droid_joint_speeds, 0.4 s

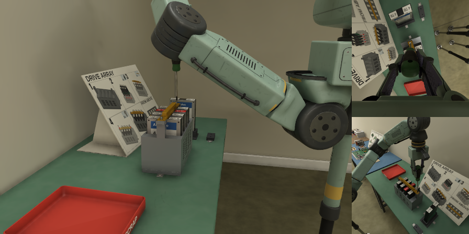R joints -16 119 61 84 60 115 26, 596 -261 338, 1 -5 -100, -94 33 -2, 31. Torso joints 607. Base. Camera 406 682 385, 19 -95 -27, -98 -20 1

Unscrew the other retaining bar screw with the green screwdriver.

[0.01, 0.01, 0.01, -0.02, 0.00, -0.01, 2.25, 0.99, 0.000, 0.000, 0.000, 0.000]
